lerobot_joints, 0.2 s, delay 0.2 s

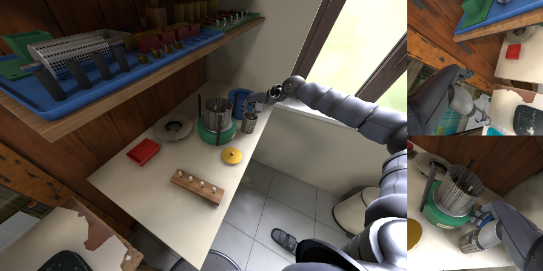R joints 78 66 -80 87 93 -45 -11, 623 -355 166, 11 6 -99, 87 47 12, 25, tips 15 26 124, 24 67 126, 6 67 125, -10 40 66, -21 39 60. L joints 125 94 -63 124 105 -110 33, 300 399 432, 0 0 -100, -100 0 0, 96, tips 15 12 123, 21 -106 124, 4 -106 125, -13 -107 122, -28 -104 102. Torso joints 680. Base. Head -13 46. Camera 129 -19 593, 68 -16 -72, -23 -97 0
{"right_j1.pos": 78.5, "right_j2.pos": 65.9, "right_j3.pos": -80.2, "right_j4.pos": 86.8, "right_j5.pos": 93.1, "right_j6.pos": -45.5, "right_j7.pos": -11.0, "right_grip.pos": 27, "right_thumb_x.pos": 14.8, "right_thumb_y.pos": 26.4, "right_thumb_z.pos": 124.4, "right_index_x.pos": 23.9, "right_index_y.pos": 67.1, "right_index_z.pos": 125.5, "right_middle_x.pos": 6.4, "right_middle_y.pos": 66.7, "right_middle_z.pos": 125.3, "right_ring_x.pos": -10.0, "right_ring_y.pos": 40.0, "right_ring_z.pos": 66.1, "right_little_x.pos": -21.1, "right_little_y.pos": 38.7, "right_little_z.pos": 59.8, "left_j1.pos": 124.7, "left_j2.pos": 93.9, "left_j3.pos": -62.9, "left_j4.pos": 124.3, "left_j5.pos": 104.8, "left_j6.pos": -110.3, "left_j7.pos": 33.1, "left_grip.pos": 100, "left_thumb_x.pos": 15.1, "left_thumb_y.pos": 12.0, "left_thumb_z.pos": 123.1, "left_index_x.pos": 21.1, "left_index_y.pos": -105.7, "left_index_z.pos": 124.2, "left_middle_x.pos": 4.0, "left_middle_y.pos": -106.2, "left_middle_z.pos": 125.3, "left_ring_x.pos": -12.5, "left_ring_y.pos": -106.9, "left_ring_z.pos": 121.5, "left_little_x.pos": -28.1, "left_little_y.pos": -104.4, "left_little_z.pos": 102.2, "t1.pos": 680.1, "forward.pos": 0.0, "left.pos": 0.0, "turn_left.pos": 0.0, "pan.pos": -13.5, "tilt.pos": 45.7}

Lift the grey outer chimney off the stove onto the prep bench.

{"right_j1.pos": 79.1, "right_j2.pos": 69.0, "right_j3.pos": -79.6, "right_j4.pos": 96.9, "right_j5.pos": 84.7, "right_j6.pos": -41.5, "right_j7.pos": 1.8, "right_grip.pos": 22, "right_thumb_x.pos": 14.8, "right_thumb_y.pos": 28.5, "right_thumb_z.pos": 124.4, "right_index_x.pos": 23.9, "right_index_y.pos": 64.9, "right_index_z.pos": 125.5, "right_middle_x.pos": 6.4, "right_middle_y.pos": 65.2, "right_middle_z.pos": 125.3, "right_ring_x.pos": -10.1, "right_ring_y.pos": 40.0, "right_ring_z.pos": 65.2, "right_little_x.pos": -21.1, "right_little_y.pos": 39.7, "right_little_z.pos": 59.8, "left_j1.pos": 124.7, "left_j2.pos": 93.9, "left_j3.pos": -62.9, "left_j4.pos": 124.3, "left_j5.pos": 104.8, "left_j6.pos": -110.3, "left_j7.pos": 33.1, "left_grip.pos": 100, "left_thumb_x.pos": 15.1, "left_thumb_y.pos": 12.0, "left_thumb_z.pos": 123.1, "left_index_x.pos": 21.1, "left_index_y.pos": -105.7, "left_index_z.pos": 124.2, "left_middle_x.pos": 4.0, "left_middle_y.pos": -106.2, "left_middle_z.pos": 125.3, "left_ring_x.pos": -12.5, "left_ring_y.pos": -106.9, "left_ring_z.pos": 121.5, "left_little_x.pos": -28.1, "left_little_y.pos": -104.4, "left_little_z.pos": 102.2, "t1.pos": 680.1, "forward.pos": 0.0, "left.pos": 0.0, "turn_left.pos": 0.0, "pan.pos": -13.3, "tilt.pos": 45.7}
